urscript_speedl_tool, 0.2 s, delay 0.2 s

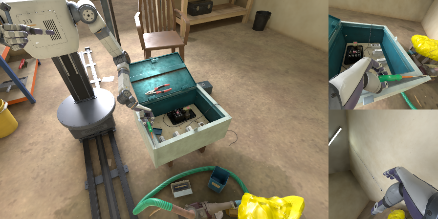R -409 199 554, 100 -1 -7, -7 -41 -91, 96, tips 15 -12 123, 21 106 124, 4 106 125, -13 107 122, -28 104 102. L -117 808 666, 21 70 -68, -90 -13 -41, 14, tips 15 -33 125, 24 -62 126, 6 -62 125, -9 -40 61, -21 -39 55. Base. Camera 1200, -2 71 70, 100 2 0

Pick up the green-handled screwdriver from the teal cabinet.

speedl(in_tool([0.000, 0.000, 0.000, 0.00, 0.00, 0.00]), a=5) # right
rq_move(0) # right
set_thumb([0.000, 0.000, 0.000]) # right
set_index([0.000, 0.000, 0.000]) # right
set_middle([0.000, 0.000, 0.000]) # right
set_ring([0.000, 0.000, 0.000]) # right
set_little([0.000, 0.000, 0.000]) # right
speedl(in_tool([0.057, 0.001, -0.060, 0.00, 0.00, 0.00]), a=5) # left
rq_move(255) # left
set_thumb([0.000, 0.000, 0.000]) # left
set_index([0.000, 0.000, 0.000]) # left
set_middle([0.000, 0.000, 0.000]) # left
set_ring([-0.005, -0.004, -0.007]) # left
set_little([-0.002, -0.005, -0.004]) # left
set_base([0.000, 0.000, 0.00])
